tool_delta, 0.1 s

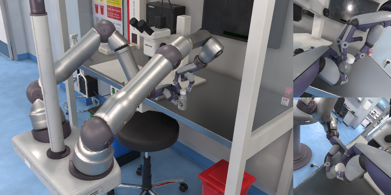R 177 598 1320, -1 100 -1, -85 0 53, 24, tips 16 30 137, 24 71 138, 6 69 138, -11 28 71. L 172 655 1321, 82 52 -24, -37 15 -92, 35, tips 17 -26 137, 25 -77 138, 6 -76 138, -14 -71 134. Camera 1528, 0 44 90, 100 -1 0

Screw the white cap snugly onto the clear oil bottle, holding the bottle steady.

R499499502500500500485t502529490i499482494m500486494r500500500 L497501501500499500485t500473492i498519495m500510497r500500500
